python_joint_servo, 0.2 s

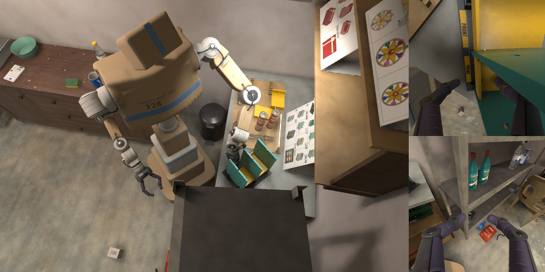R joints -35 0 2 112 -9 -18 85, 334 -251 989, 85 11 -52, 17 -98 6, 40, tips 0 -29 146, 0 28 147. L joints 58 23 -96 72 -52 -30 -46, 412 214 908, 20 0 -98, 98 6 20, 64, tips 0 41 146, 0 -40 146. Torso joints 741. Base. Camera 745 -182 2306, -38 22 -90, 53 85 -1
right.servo_j([-0.606, -0.002, 0.031, 1.954, -0.152, -0.322, 1.483])
right.gripper.move(0.040)
right.move_thumb(0.000, -0.029, 0.146)
right.move_index(0.000, 0.028, 0.147)
left.servo_j([1.005, 0.404, -1.683, 1.249, -0.902, -0.521, -0.805])
left.gripper.move(0.064)
left.move_thumb(0.000, 0.041, 0.146)
left.move_index(0.000, -0.040, 0.146)
torso.move(0.741)
base.move(0.000, 0.000, 0.000)

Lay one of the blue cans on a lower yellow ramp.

right.servo_j([-0.608, -0.002, 0.030, 1.955, -0.152, -0.322, 1.482])
right.move_thumb(0.000, -0.028, 0.146)
right.move_index(0.000, 0.028, 0.146)
left.servo_j([0.975, 0.547, -1.657, 1.501, -0.857, -0.589, -0.736])
left.move_index(0.000, -0.040, 0.147)
